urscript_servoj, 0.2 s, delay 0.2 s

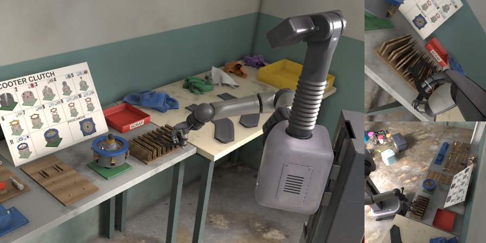R joints 116 101 47 116 43 59 -111, 411 -428 54, 0 0 -100, 80 -61 0, 26, tips 13 21 104, 20 60 105, 6 59 105, -8 34 53. Torso joints 762. Base. Camera 219 1015 919, 12 -88 -47, -98 -18 10
servoj([2.0262, 1.7653, 0.8277, 2.0216, 0.7437, 1.0336, -1.9417])
rq_move(172)
set_thumb([0.013, 0.021, 0.104])
set_index([0.020, 0.060, 0.105])
set_middle([0.006, 0.059, 0.105])
set_ring([-0.008, 0.034, 0.053])
set_torso([0.762])
set_base([0.000, 0.000, 0.0000])

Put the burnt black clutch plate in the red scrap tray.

servoj([2.0474, 1.7929, 0.8867, 2.0489, 0.7889, 1.0964, -2.0008])
rq_move(220)
set_thumb([0.014, 0.034, 0.101])
set_index([0.019, 0.053, 0.104])
set_middle([0.005, 0.050, 0.103])
set_ring([-0.008, 0.034, 0.051])
set_base([0.000, 0.000, -0.0002])
